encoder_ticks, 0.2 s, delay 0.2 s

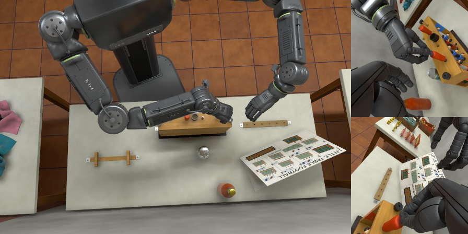R joints 69 -2 -90 83 47 -57 38, 449 208 929, 0 0 -100, 57 82 0, 0, tips 12 36 104, 18 43 106, 3 45 104, -11 42 102, -23 44 92. L joints 61 73 -67 97 114 -58 -85, 504 318 995, 34 0 -94, 1 100 0, 50, tips 13 -8 105, 18 -70 105, 3 -71 105, -11 -71 102, -23 -73 92. Torso joints 778. Base. Camera 597 -49 1946, -20 8 -98, 39 92 0
2829,2021,1021,2995,2585,1399,2477,0,12,36,104,18,43,106,3,45,104,-11,42,102,-23,44,92,2744,2881,1283,3151,3341,1384,1076,50,13,-8,105,18,-70,105,3,-71,105,-11,-71,102,-23,-73,92,778,0,0,2048

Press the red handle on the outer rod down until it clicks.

2817,2021,1014,2988,2574,1409,2477,0,13,41,103,17,39,105,3,45,104,-11,43,102,-23,45,92,2744,2881,1283,3151,3342,1384,1076,50,13,-8,105,18,-70,105,3,-71,105,-11,-71,102,-23,-73,92,778,0,0,2048
